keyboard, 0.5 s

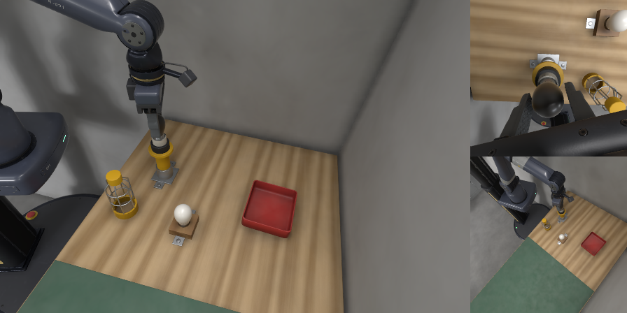R -155 420 501, -1 100 0, 11 0 -99, 48. Camera 604, 5 72 70, 100 -7 0

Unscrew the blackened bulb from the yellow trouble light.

> f1 w1 x14
